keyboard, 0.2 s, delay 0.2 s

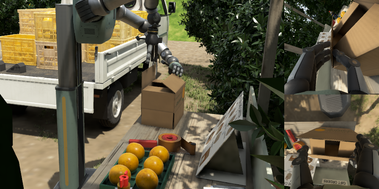R 55 339 1871, -6 99 -8, 19 9 98, 126, tips 0 -75 145, 23 73 147, 0 73 147, -23 73 147. L 213 440 1937, -1 14 -99, -42 90 14, 2, tips 0 11 145, 23 -11 147, 0 -9 147, -23 -10 147. Base. Camera 683, 1 28 96, 100 -3 0

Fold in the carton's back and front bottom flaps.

R> a6 f29 w4 k1 e1 l2 L> x2
